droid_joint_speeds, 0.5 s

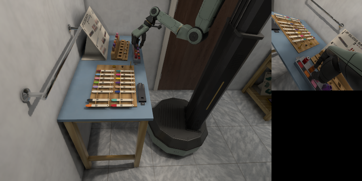R joints 35 -2 104 35 -87 -66, 474 -121 853, 2 1 -100, 83 56 2, 6, tips 19 37 149, 22 71 149, 8 53 90, -14 48 79. Torso joints 741. Base. Camera 328 937 1415, 9 -71 -69, -98 -18 6

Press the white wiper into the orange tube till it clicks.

[0.00, 0.02, 0.04, 0.00, -0.05, 0.01, 0.91, 0.000, 0.000, 0.000, -0.002, 0.009, 0.001, 0.000, 0.000, 0.000, 0.000, 0.000, 0.000, -0.001, 0.000, 0.000, 0.000]
